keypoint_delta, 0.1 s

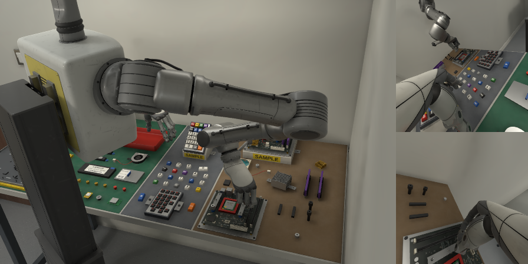R 97 811 910, 1 100 -2, 37 -2 -93, 0, tips 18 40 122, 19 64 123, 7 48 69, -11 46 61. L -215 747 1274, 0 100 0, -76 0 65, 104, tips 9 10 133, 25 -112 135, 7 -113 135, -11 -113 131. Base. Camera 880, -4 51 86, 100 7 0

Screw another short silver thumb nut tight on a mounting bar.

R461504546496499497503499500t500507498i501493497m500501499r500500500 L499500501501501500501500500 B500500500
